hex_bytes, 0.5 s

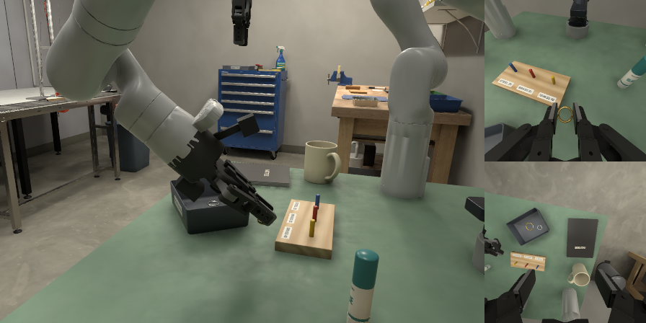R -4 -37 825, 0 100 0, 9 0 100, 85. L 32 217 505, 75 66 6, 8 0 -100, 24. Camera 301, 1 28 96, 100 -3 0

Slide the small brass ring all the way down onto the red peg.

8007FF800800800800004B324A2AB9800800800C11
